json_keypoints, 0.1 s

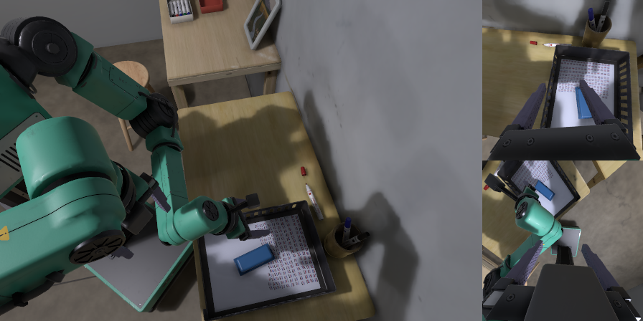R 385 69 403, 0 0 -100, 0 -100 0, 80. L 500 250 162, 31 49 -82, 85 -53 1, 69. Camera 584 57 854, -27 39 -88, 83 55 -1
{"right": {"points": [385.1, 68.4, 523.3, 385.0, 118.5, 403.3, 384.9, 18.5, 403.2]}, "left": {"points": [463.0, 191.7, 259.6, 537.9, 226.4, 161.9, 462.9, 273.6, 161.4]}}

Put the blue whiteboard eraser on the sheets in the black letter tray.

{"right": {"points": [385.1, 68.0, 523.3, 385.1, 118.2, 403.3, 385.0, 18.2, 403.2]}, "left": {"points": [457.4, 210.2, 267.3, 531.7, 245.7, 169.4, 456.5, 292.6, 169.5]}}
